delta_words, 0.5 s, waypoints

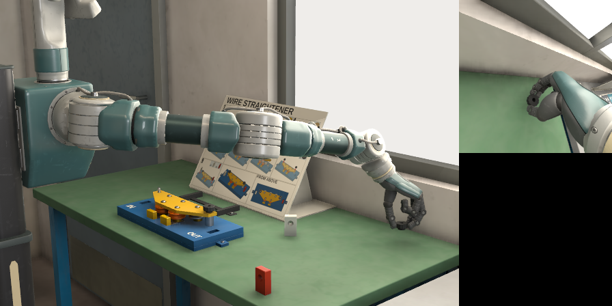R 410 552 1560, -1 100 0, 100 1 9, 23, tips 15 26 125, 24 65 126, 7 65 125, -10 40 59, -21 39 54. Base. Camera 602, 0 23 97, 100 2 0

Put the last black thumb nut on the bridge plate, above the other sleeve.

R left 105 up 34 away 41 ccw 19 close 16t501516496i499490497m499494498r499502497l500501498 B500500500
